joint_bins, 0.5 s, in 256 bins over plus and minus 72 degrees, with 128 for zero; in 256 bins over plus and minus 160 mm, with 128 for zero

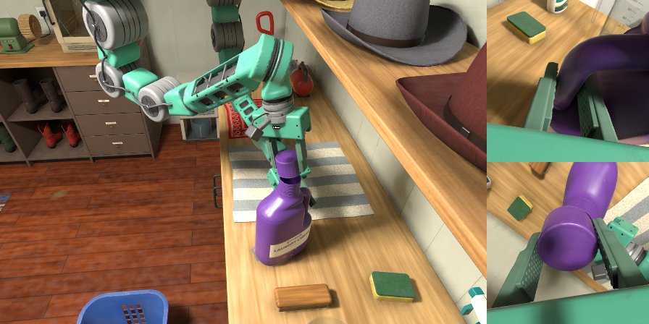R joints 3 -15 82 57 126 141 -148, 517 -264 1203, 27 -1 -96, -96 0 -27, 56. L joints -41 13 3 78 151 35 14, 565 -205 1030, 79 -46 -40, -51 -86 0, 24. Torso joints 534. Base. Camera 708 -772 1664, -40 65 -64, 85 53 0

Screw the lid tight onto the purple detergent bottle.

126 124 122 135 132 122 136 116 128 128 128 128 128 128 128 35 128 128 128 128
